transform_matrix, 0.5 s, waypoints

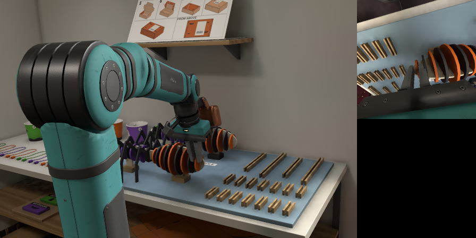R 571 150 105, 26 1 -97, -3 100 0, 13. Camera -346 -433 475, 80 56 -22, 56 -83 -6
matrix: -0.966 -0.026 0.257 0.571 -0.025 1.000 0.008 0.150 -0.257 0.001 -0.966 0.105; gripper: 0.013

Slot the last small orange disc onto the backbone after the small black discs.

matrix: -0.966 -0.026 0.257 0.570 -0.026 1.000 0.006 0.150 -0.257 0.000 -0.966 0.159
